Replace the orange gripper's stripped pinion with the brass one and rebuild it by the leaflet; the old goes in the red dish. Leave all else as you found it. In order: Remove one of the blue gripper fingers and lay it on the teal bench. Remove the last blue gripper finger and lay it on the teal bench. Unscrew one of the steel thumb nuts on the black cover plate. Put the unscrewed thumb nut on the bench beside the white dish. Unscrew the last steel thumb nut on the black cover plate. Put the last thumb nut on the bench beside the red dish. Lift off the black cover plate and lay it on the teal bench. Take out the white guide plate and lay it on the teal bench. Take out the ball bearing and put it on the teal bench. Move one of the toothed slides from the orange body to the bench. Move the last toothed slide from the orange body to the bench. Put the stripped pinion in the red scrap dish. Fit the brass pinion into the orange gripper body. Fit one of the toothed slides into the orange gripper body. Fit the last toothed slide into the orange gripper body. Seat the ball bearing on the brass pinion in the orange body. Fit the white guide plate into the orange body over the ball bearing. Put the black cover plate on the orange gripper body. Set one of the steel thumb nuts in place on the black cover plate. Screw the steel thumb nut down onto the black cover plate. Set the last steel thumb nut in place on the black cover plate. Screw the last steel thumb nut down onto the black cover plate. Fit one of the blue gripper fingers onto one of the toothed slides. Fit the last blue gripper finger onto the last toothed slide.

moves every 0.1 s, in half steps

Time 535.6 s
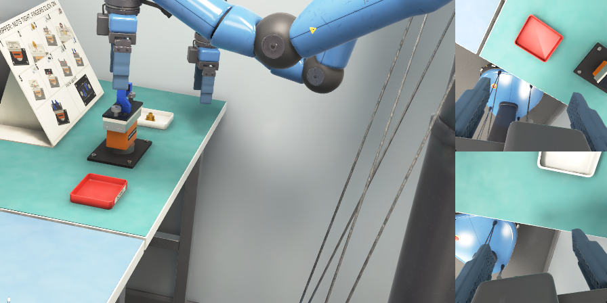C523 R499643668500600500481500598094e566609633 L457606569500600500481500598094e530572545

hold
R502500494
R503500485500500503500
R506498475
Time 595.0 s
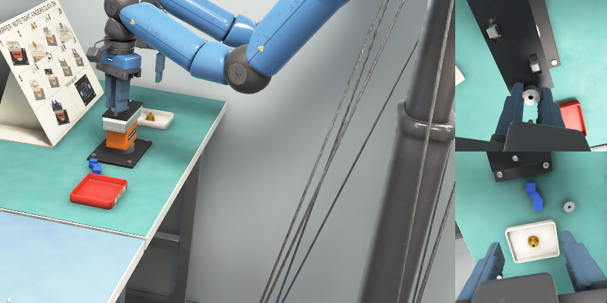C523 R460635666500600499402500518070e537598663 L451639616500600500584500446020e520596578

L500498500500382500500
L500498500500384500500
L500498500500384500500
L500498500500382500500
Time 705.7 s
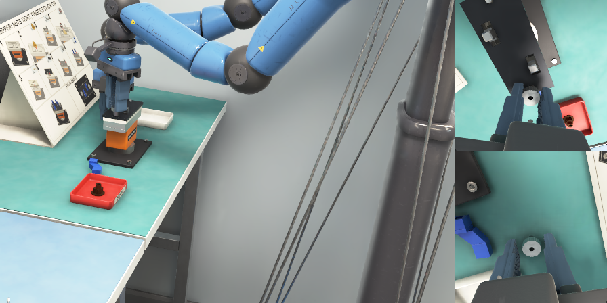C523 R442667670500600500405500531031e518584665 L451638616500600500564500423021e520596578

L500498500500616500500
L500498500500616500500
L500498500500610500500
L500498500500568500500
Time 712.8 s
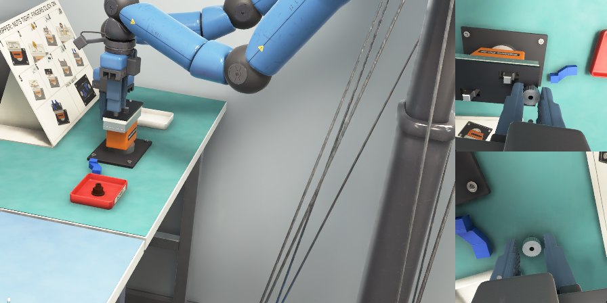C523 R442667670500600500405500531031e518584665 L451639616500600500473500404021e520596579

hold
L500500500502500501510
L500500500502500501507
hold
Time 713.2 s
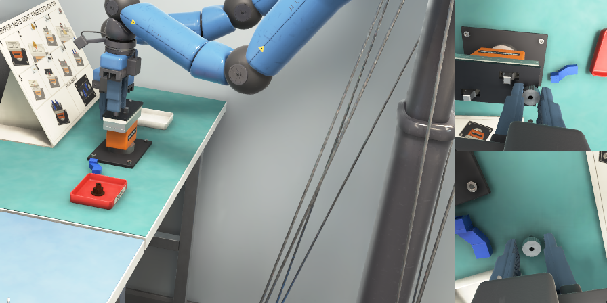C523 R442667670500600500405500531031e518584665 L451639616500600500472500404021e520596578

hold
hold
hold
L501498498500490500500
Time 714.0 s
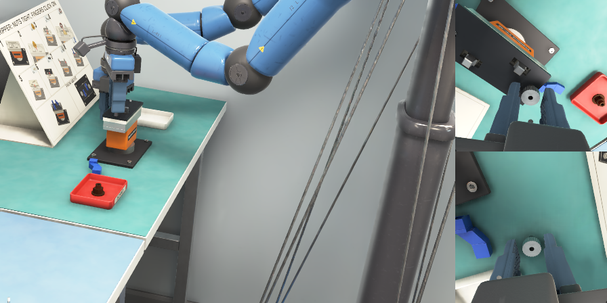C523 R442667670500600500405500531031e518584665 L451639616500600500531500405028e520596578

L500498500500382500500
L500500500500382500500
L500500500500384500500
L500500500501384498500
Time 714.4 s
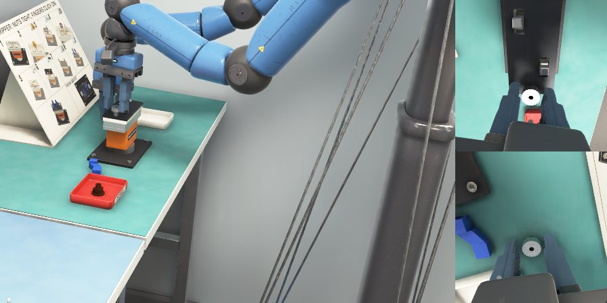C523 R442667670500600500405500531031e518584665 L451639616500600500597500476028e520596578

L500500500501382498500
L501498498500382500500
L500498500500384500500
L502500501500384500500
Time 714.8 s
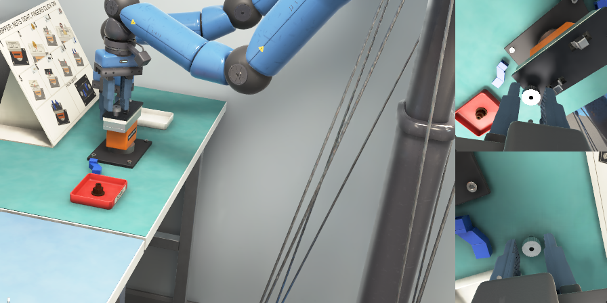C523 R441667670500600500405500531031e518584665 L451639616500600500579500561028e520596578

L502500501500382500500
L500500500500384500500
L500498500500384500500
L501498498500382500500
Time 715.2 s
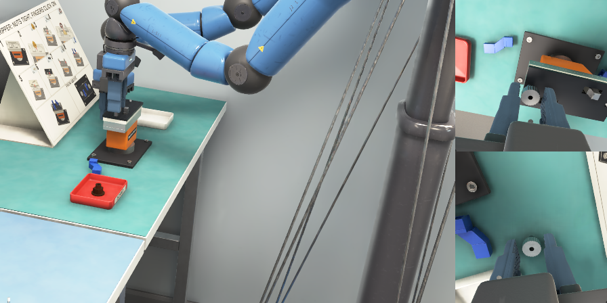C523 R442667670500600500405500531031e518584665 L451638616500600500502500600028e520596578

L501500498500382500500
L500500500500384500500
L500498500502384501500
L500498500502384501500
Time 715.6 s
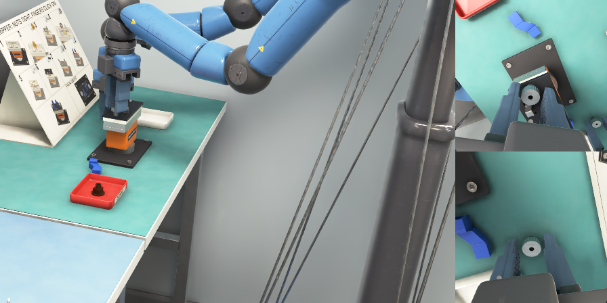C523 R441667670500600500405500531031e518584665 L451638616499600500423500564028e520596578

L500500500500382500500
L500500500500390500500
L502500501500434500500
L503500500500478500500
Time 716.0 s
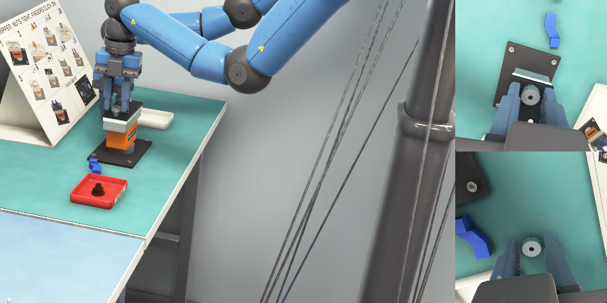C523 R441667670500600500405500531031e518584665 L451639616500600500400500507028e520596579

hold
hold
L500498500500500500473
hold
hold
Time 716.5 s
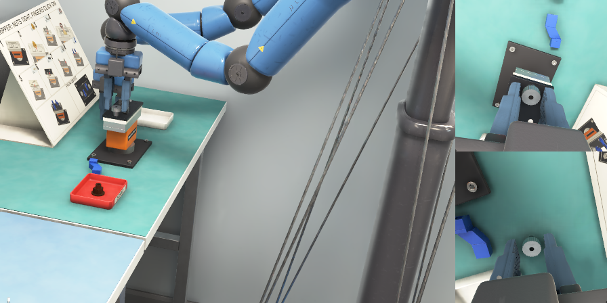C523 R442667670500600500405500531031e518584665 L451638616500600500400500505022e520596579

L500500500
L500500500500508500500
L500500500500550500500
L500500500500594500500
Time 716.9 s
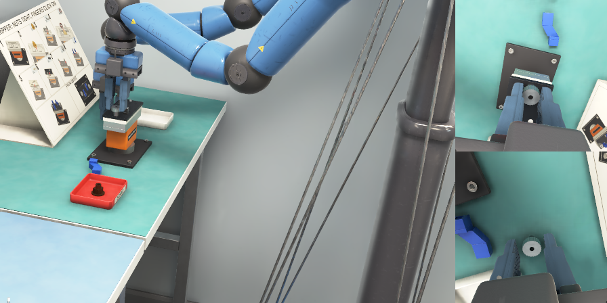C523 R442667670500600500405500531031e518584665 L451638616500600500402500522021e520596579

L500500500500614500500
L500500500500616500500
L500500500500616500500
L500500500500616500500
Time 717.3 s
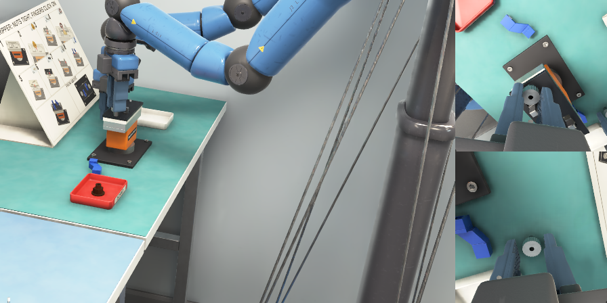C523 R442667670500600500405500531031e518584665 L451638616499600500454500589021e520596578

L500500500500618500500
L500500500500618500500
L500500500500616500500
L500500500500616500500
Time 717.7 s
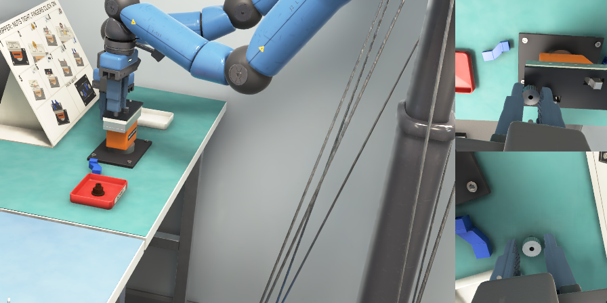C523 R442667670500600500405500531031e518584665 L451638616500600500541500591021e520596578

L500500500500618500500
L500500500500618500500
L500500500500616500500
L500500500499616502500
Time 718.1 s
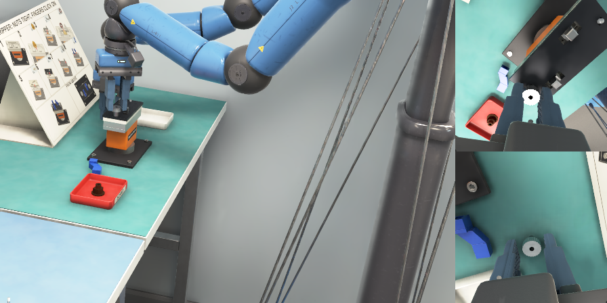C523 R442667670500600500405500531031e518584665 L451639616500600500597500525021e520596578

L500500500499618502500
L500500500500618500500
L500500500500616500500
L500500500500618500500
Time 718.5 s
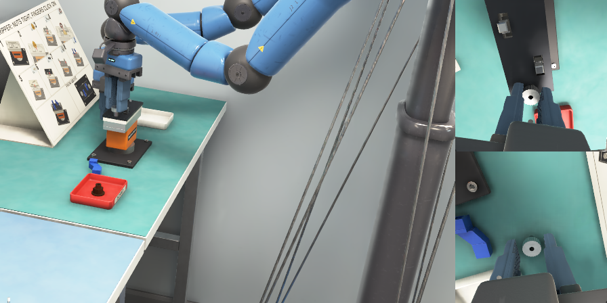C523 R442667670500600500405500531031e518584665 L451639616500600500580500440021e520596578

L500500500500618500500
L500500500500618500500
L500500500500618500500
L500500500500610500500
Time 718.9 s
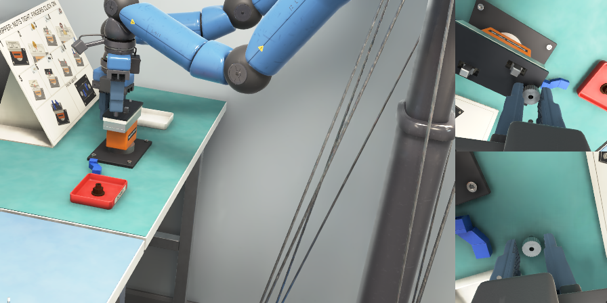C523 R441667670500600500405500531031e518584665 L451639616500600500504500400021e520596579

L500500500500460500500
hold
hold
hold
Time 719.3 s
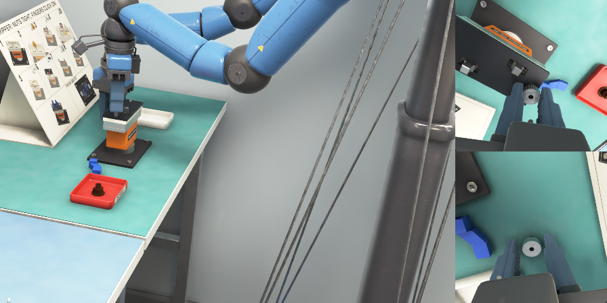C523 R442667670500600500405500531031e518584665 L451639616500600500520500402021e520596579

hold
L500498500500524500500
L500498500500550500500
L500500500500562500500
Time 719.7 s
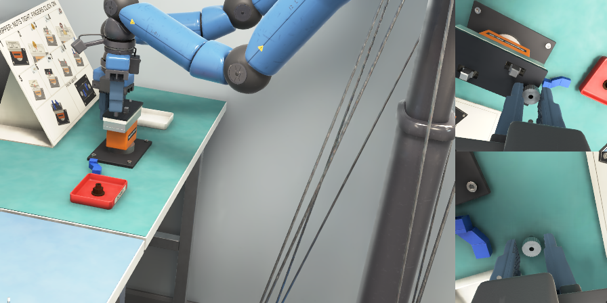C523 R441667670500600500405500531031e518584665 L451639616500600500503500400021e520596579

L503500500500560500500
L503500500500538500500
hold
hold
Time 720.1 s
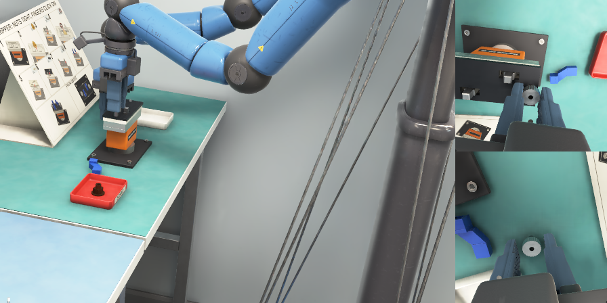C523 R442667670500600500405500531031e518584665 L451639616500600500475500403021e520596579

R500500500500500500468 L500500500500500500514
hold
hold
hold
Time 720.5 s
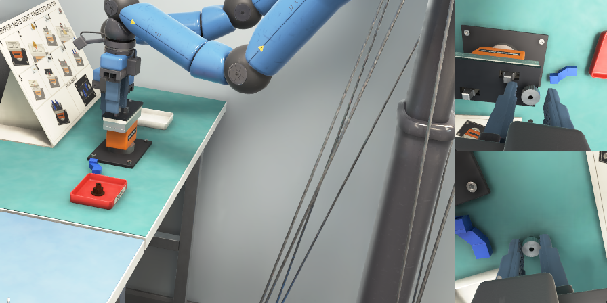C523 R441667670500600500405500531021e518584665 L451639616500600500475500403035e520596579

L500498500
hold
R500498500
R500494500 L500492500
R501486498500496500500 L500484497502496501500
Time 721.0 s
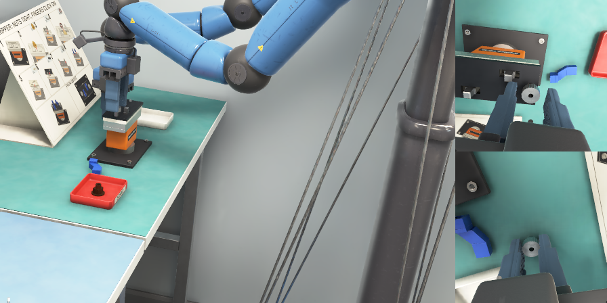C523 R441666670500600500405500531020e518584665 L451637616500600500475500403035e520596579

R502468497500480500500 L496472485507478500500
R505448493500462500500 L495466469514458498500
R509436484500442500500 L489480453521438495500
R514430476500426500500 L485504441524424490500
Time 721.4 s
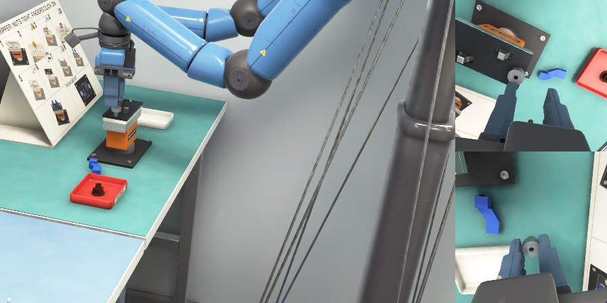C523 R443654668499600500400499496020e522588664 L449633608500599512513512402035e520597574

R516432470501416498500 L486526444527418485500
R518440464501412498500 L486542454528418481500
R521446459500412500500 L490552466526418477500
R525452454498412499500 L493556475527418472500
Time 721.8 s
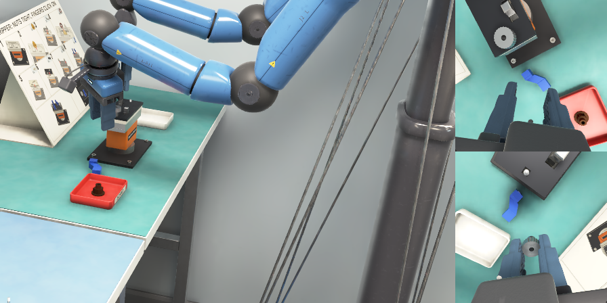C523 R447641659499600500424499435020e527592661 L446643599501594534571523433035e522600564

R528456449500412497500 L494560484527420468500
R532464444501416498500 L496566488526424467500
R531476438500424500500 L499566492523432467500
R528490442498434499500 L498562496520444468500
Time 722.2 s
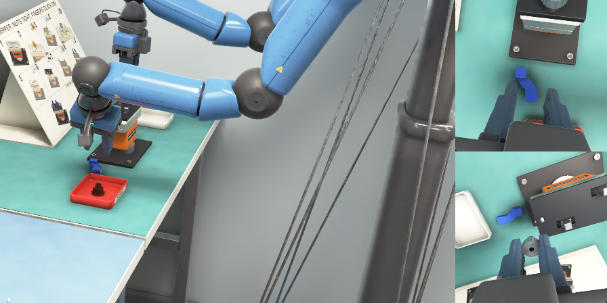C523 R454634647499600500475500403020e531594656 L445657597501585552598508485035e524601559

R520504460498454499500 L498548499514462476500
R511514481500474500500 L500530500509478487500
R505512493 L502514501503490495500
R503504500500498500500 L502504501
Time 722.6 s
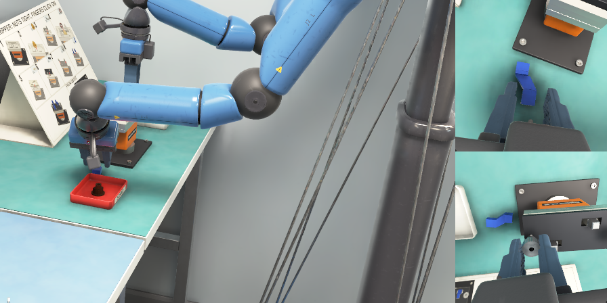C523 R456637643500600500493500400020e533596654 L445663597501582557600499500035e524601558

hold
R500498500
L500500500500500500500
hold
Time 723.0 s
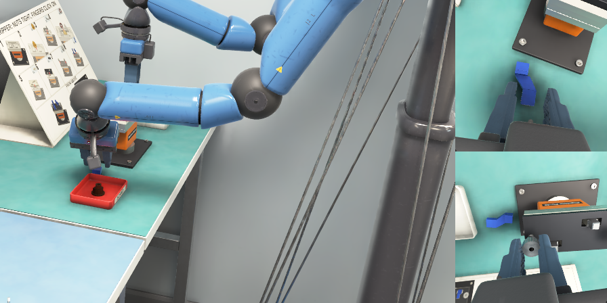C523 R456636642500600500493500400020e533596654 L445663597500582557600499500035e524601558

hold
R500498500 L500498500
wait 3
R498502499 L500502500
R500504500 L500506500
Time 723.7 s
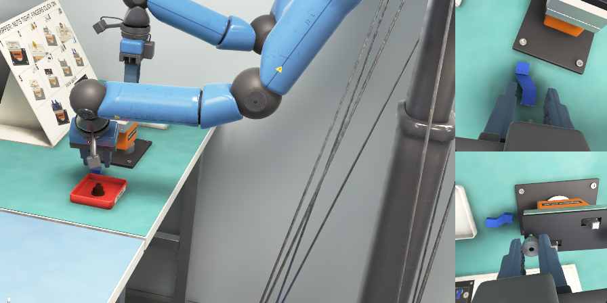C523 R456637642500600500493500400020e533596654 L445663597500582557600500500035e523601558

R500506500 L500510500
R500508500 L500510500
L502510501
R501502498 L503512500
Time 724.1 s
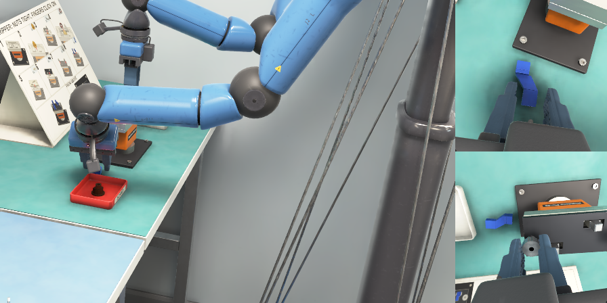C523 R456638643500600500493500400020e534596654 L445665597500582557600500500035e523601558

L501512498
L498510499
L498508499
L500504500
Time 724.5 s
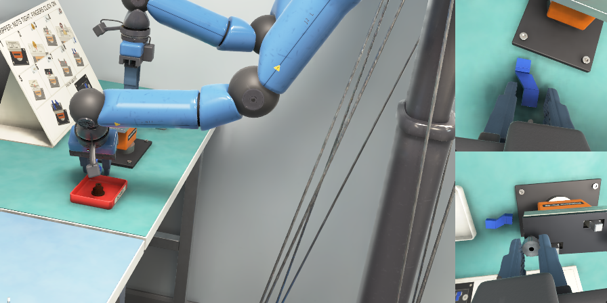C523 R456638643500600500493500400020e534596654 L445668597500582557600500500035e522600558

hold
hold
R498500499500550500500
R498500499500598500500
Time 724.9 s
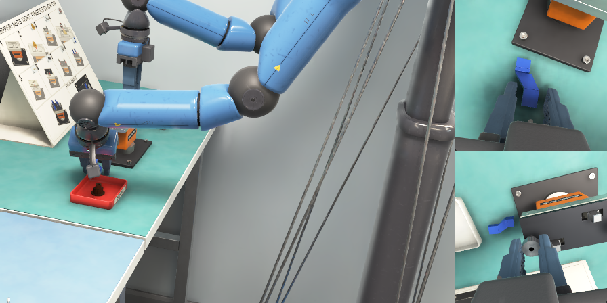C523 R456638643500600500477500403020e533596654 L445668597500582557600500500035e522600558

R500500497499614502500
R500500497499618502500
R500500497500618500500
R500500497500618500500
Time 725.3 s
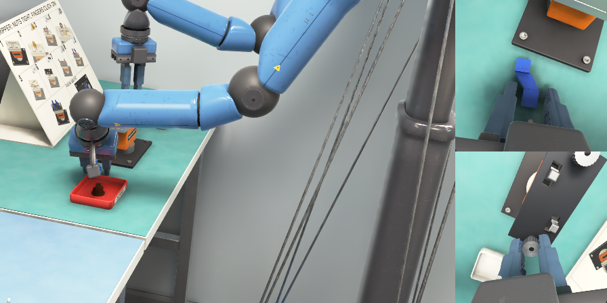C523 R456638643500600501406500466020e533596654 L445668597500582557600500500035e522600558

R500500497499618502500
R500500497499618502500
R500500497500618500500
R500500497499612502500
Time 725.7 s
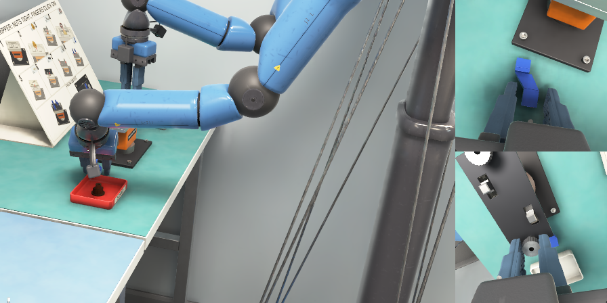C523 R456638643500600501414500552020e533596654 L445668597500582557600500500035e522600558

R498500499499584502500
R498500499500556500500
R498500499500544500500
R498500499499540502500
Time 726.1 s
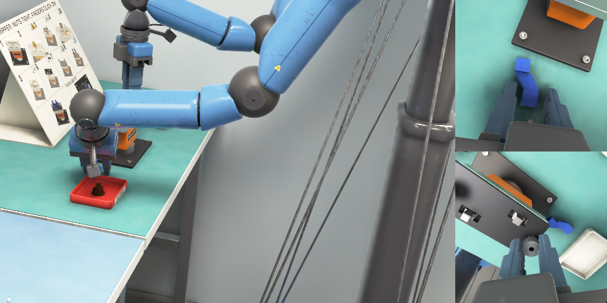C523 R456638643500600501441500581020e533596654 L445668597500582557600500500035e522600558

R498500499499538502500
R498500499500538500500
R498500499500540500500
R498500499500540500500
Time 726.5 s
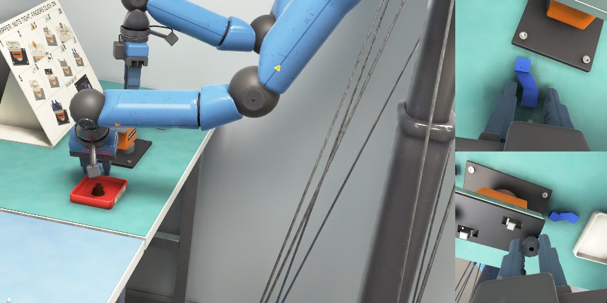C523 R456638643500600500471500596020e533596654 L445668597500582557600500500035e522600558

R498500499500538500500
R498500499499538502500
R498500499499540502500
R498500499500546500500
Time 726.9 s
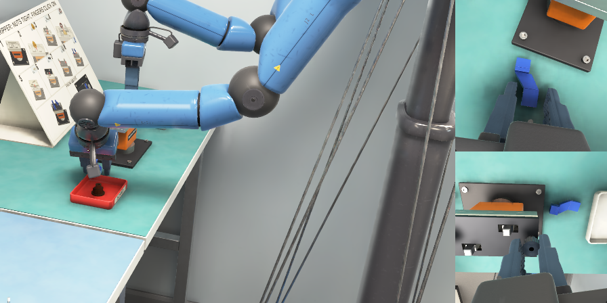C523 R456638643500600500501500600020e533596654 L445668597500582557600500500035e522600558

R498500499500572500500
R498500499500600500500
R498500499500614500500
R498500499499616502500
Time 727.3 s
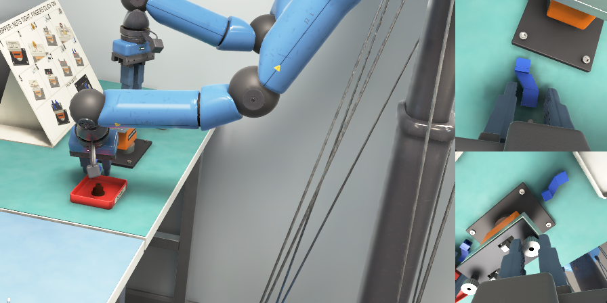C523 R456638643501600500570500571020e533596654 L445668597500582557600500500035e522600558

R498500499500618500500
R498500499500618500500
R498500499502618501500
R498500499502616501500
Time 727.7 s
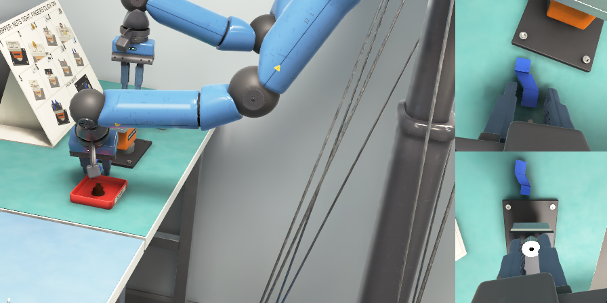C523 R456638642501600500600499501020e533596654 L445668597500582557600500500035e522600558

R498500499499616502500
R498500499499618502500
R498500499500618500500
R498500499500608500500
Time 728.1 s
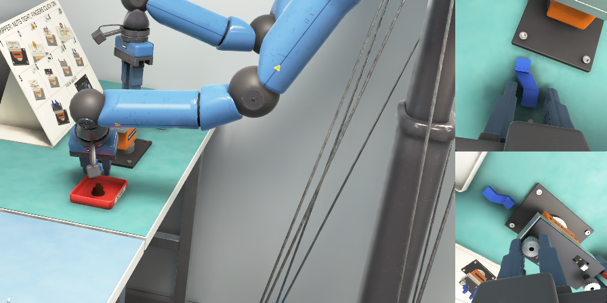C523 R456638643500600500555499416020e533596654 L445668597500582557600500500035e522600558

R498500499502566501500
R498500499502522501500
hold
R498500499499500502500
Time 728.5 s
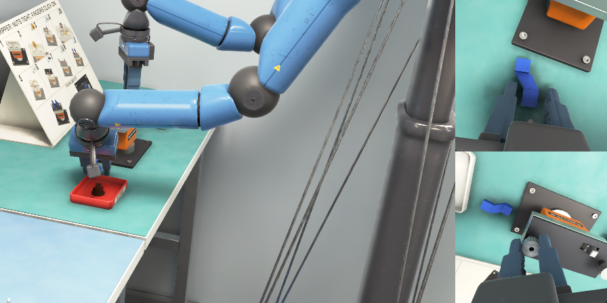C523 R456638643500600500537500407020e533596654 L445668597500582557600500500035e522600558

hold
hold
R498500499500500500510
R498500499500500500507
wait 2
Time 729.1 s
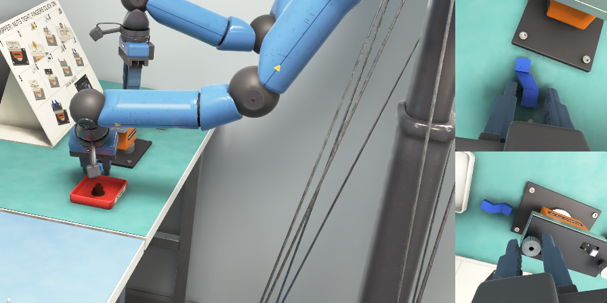C523 R456638642500600500537500407027e533596654 L445668597500582557600500500035e522600558

R501500498500490500500
R503500500500448500500
R502500501500406500500
R502500501500388500500
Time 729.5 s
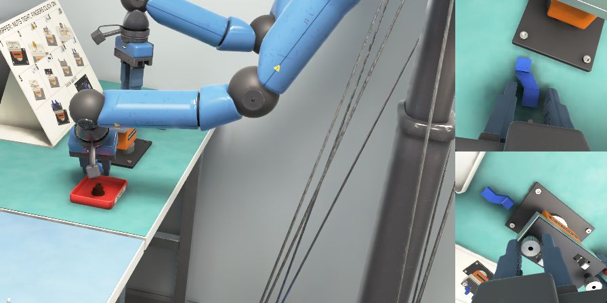C523 R456638642500600500569500427027e533596654 L445668597500582557600500500035e522600558

R500498500500384500500
R500498500500382500500
R500498500500382500500
R502500501500384500500
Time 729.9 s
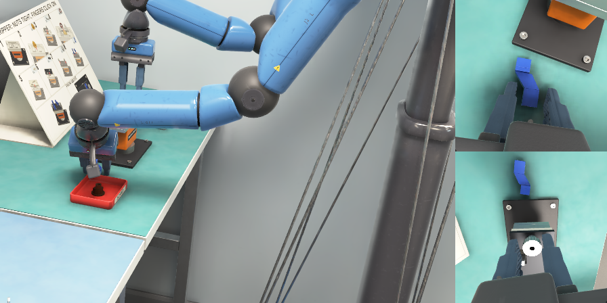C523 R456638642500600500600500508027e533596654 L445668597500582557600500500035e522600558

R502500501500384500500
R500498500500382500500
R500498500500382500500
R501498498500384500500
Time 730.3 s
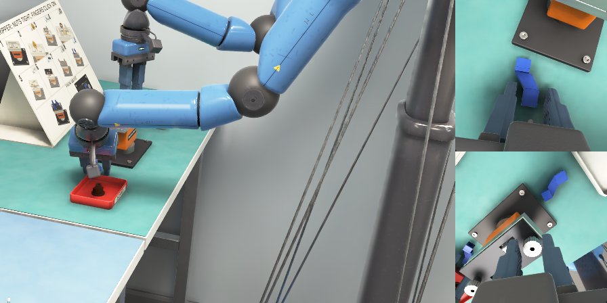C523 R456638642500600500556500583027e533596654 L445668597500582557600500500035e522600558

R501500498500384500500
R500500500501382498500
R502500501501382498500
R500498500500384500500
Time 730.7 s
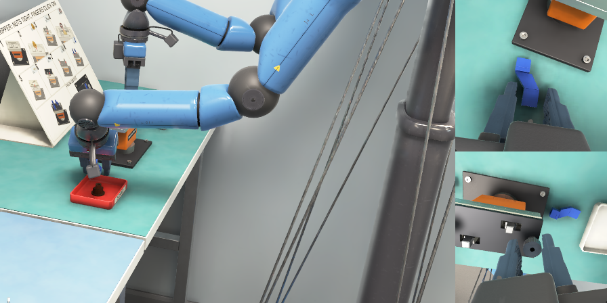C523 R456638642500600500470500595027e533596654 L445668597500582557600500500035e522600558

R500500500500384500500
R500500500500384500500
R500498500500384500500
R500498500500382500500
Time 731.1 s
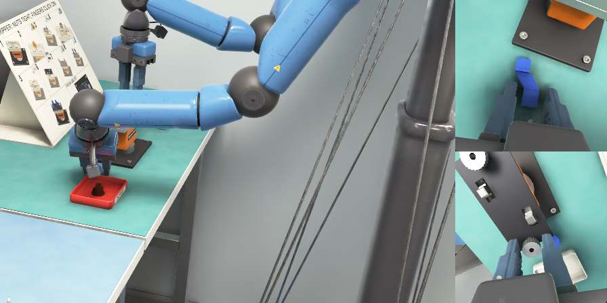C523 R456638642500600500407500537027e533596654 L445668597500582557600500500035e522600558

R500500500500382500500
R502500501500384500500
R502500501500384500500
R500500500500384500500
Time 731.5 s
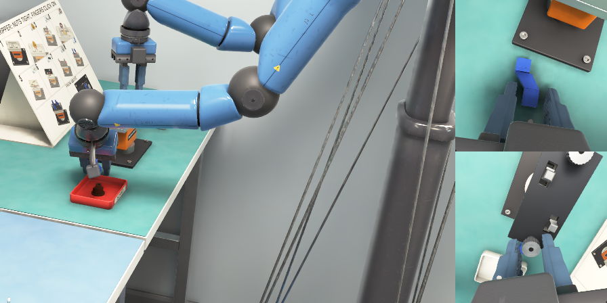C523 R456638642500600500413500450027e533596654 L445668597500582557600500500035e522600558

R500498500500392500500
R500498500500432500500
hold
hold
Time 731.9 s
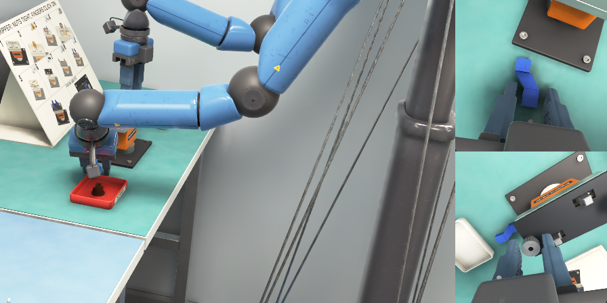C523 R456638642500600500450500413027e533596654 L445668597500582557600500500035e522600558

hold
hold
hold
R503500500
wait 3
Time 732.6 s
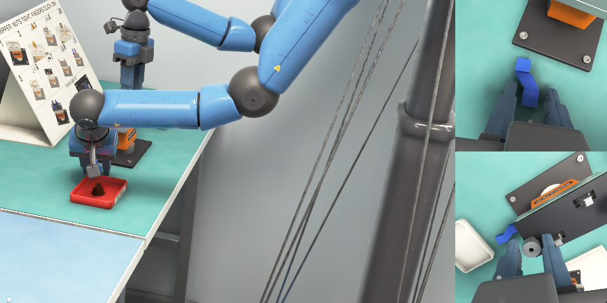C523 R456638642500600500450500414027e534596654 L445668597500582557600500500035e522600558

R500500500500498500473
hold
hold
hold
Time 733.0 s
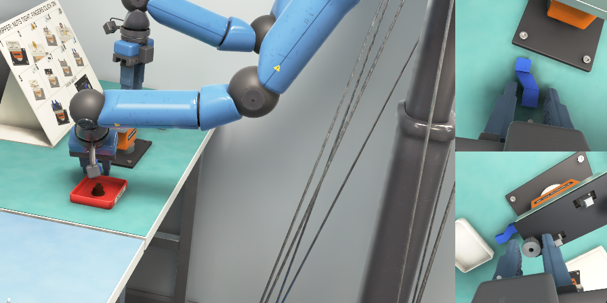C523 R456638642500600500450500413022e534596654 L445668597500582557600500500035e522600558

hold
hold
R500498500499528502500
R500498500499576502500
